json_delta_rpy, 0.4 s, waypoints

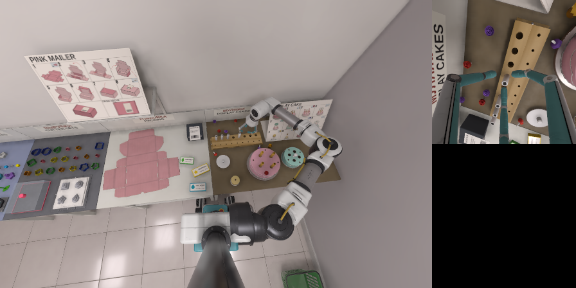R 608 -232 126, 15 8 -99, -97 18 -13, 38, tips 0 -25 199, 21 13 200, -22 13 200. Base. Camera 49 -11 1112, 42 -1 -91, -3 -100 0

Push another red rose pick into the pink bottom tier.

{"arm": {"position": {"x": 81.0, "y": 29.0, "z": -35.0}, "rotation": {"roll": 3.0, "pitch": 0.2, "yaw": -28.5}, "thumb": {"thumb_x": 0.0, "thumb_y": -0.2, "thumb_z": 0.0}, "index": {"index_x": -0.3, "index_y": -0.1, "index_z": 0.0}, "middle": {"middle_x": 0.0, "middle_y": 0.2, "middle_z": 0.1}}, "base": {"forward": 0.0, "left": 0.1, "turn_left": 0.0}}
